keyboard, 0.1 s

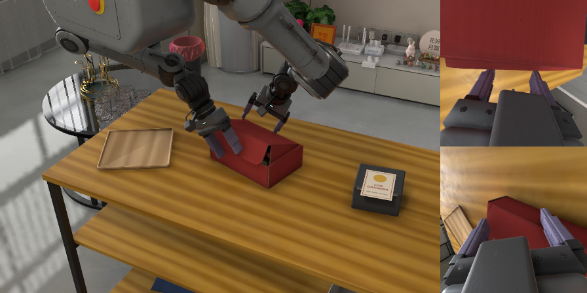R 87 836 1419, -34 87 36, 85 45 -28, 94. L -13 843 1278, 46 85 -24, 68 -52 -52, 64. Base. Camera 933, -2 54 84, 100 4 0

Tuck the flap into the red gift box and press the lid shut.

L> d4 r5 w3 x1
